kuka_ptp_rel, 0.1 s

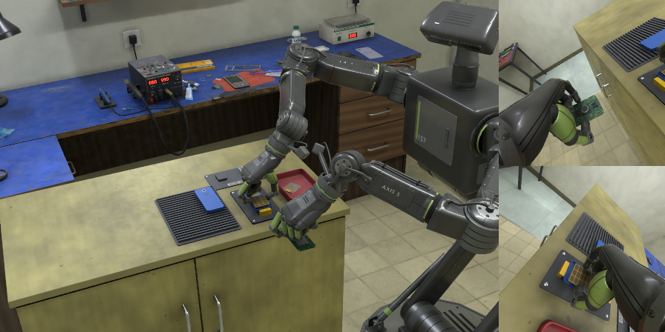R joints 109 28 -112 96 -111 63 -102, 571 -93 20, 0 0 -100, 100 -2 0, 21, tips 17 22 107, 17 72 108, 6 44 64, -10 41 58, -21 41 52. L joints 83 40 -71 96 63 -74 59, 579 124 57, 0 -23 -97, -100 3 0, 24, tips 17 -19 107, 17 -72 108, 6 -45 65, -10 -42 57, -22 -41 52. Torso joints 357. Base. Camera 1102 1204 918, -32 -81 -49, -92 39 -5

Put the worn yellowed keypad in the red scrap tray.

R: PTP_REL {A1 0.65, A2 -0.63, A3 0.08, A4 0.42, A5 0.23, A6 2.61, A7 3.62}
R: GRIP(6.6)
L: GRIP(9.0)
